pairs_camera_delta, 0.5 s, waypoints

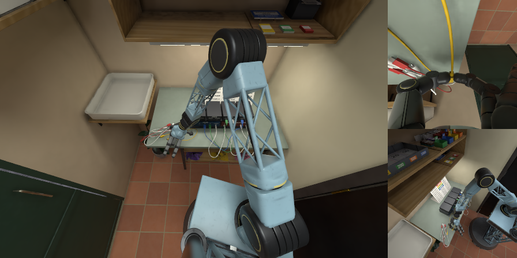R -168 77 973, -55 52 66, -1 78 -62, 4, tips 0 -16 157, 30 127 155, 0 11 160, -30 127 155. Base. Camera 899, 0 -55 -83

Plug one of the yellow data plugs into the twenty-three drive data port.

position x=+0 y=+5 z=+12 rotation rx=+2.4 ry=+0.4 rz=-0.3 grip=-4 thumb thumb_x=+0 thumb_y=+9 thumb_z=-4 index index_x=+0 index_y=+0 index_z=+0 middle middle_x=+0 middle_y=-14 middle_z=-8 ring ring_x=+0 ring_y=+0 ring_z=+0 | base forward=+0 left=+0 turn_left=+0.0
